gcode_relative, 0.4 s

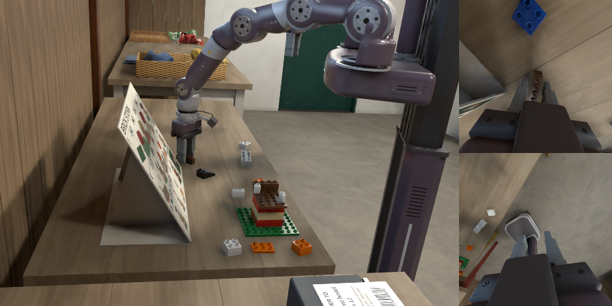R 285 -363 323, 0 0 -100, -33 -94 0, 37. L 546 68 17, 0 0 -100, -33 -94 0, 31. Base. Camera 142 1306 525, 19 -92 -35, -97 -23 7

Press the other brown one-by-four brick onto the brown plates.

T2 G91 G1 X0.6 Y0.4 Z0.0 A0.0 B0.0 C0.0 S0.4
